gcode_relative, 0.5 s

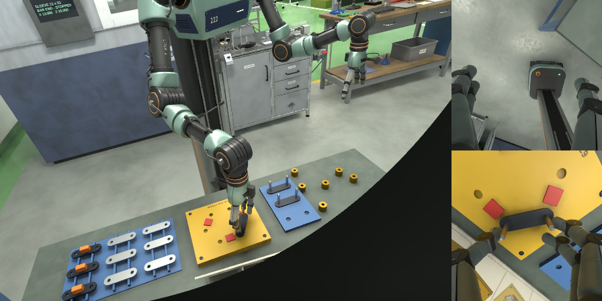R 464 -400 62, -1 0 -100, -34 94 0, 59, tips 0 -42 146, 12 40 147, -12 28 146. L 498 261 210, 0 0 -100, 0 -100 0, 126, tips 0 75 145, 12 -74 147, -12 -74 147. Base. Camera 843 -761 680, -61 54 -58, 73 67 -14

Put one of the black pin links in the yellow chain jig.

T1 G91 G1 X0.1 Y-0.6 Z-4.7 A0.0 B0.0 C0.0 S45.1
T1 M100 (thumb) 0.0 -6.7 1.1
T1 M100 (index) 0.0 9.2 1.0
T1 M100 (middle) 0.0 1.3 0.0
